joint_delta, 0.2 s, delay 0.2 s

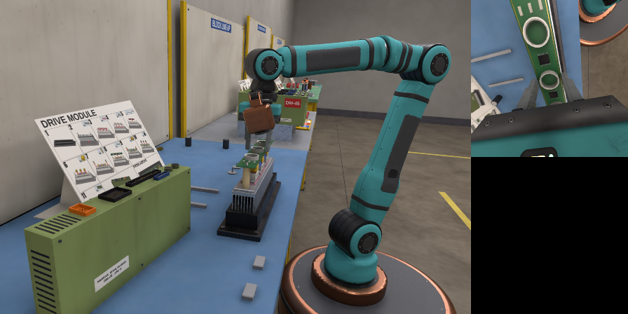R joints -29 -21 118 0 83 -56, 396 187 187, 0 0 -100, -100 8 0, 46. Camera 297 1130 433, 16 -95 -28, -98 -18 4

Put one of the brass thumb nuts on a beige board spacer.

R532507455500540468534
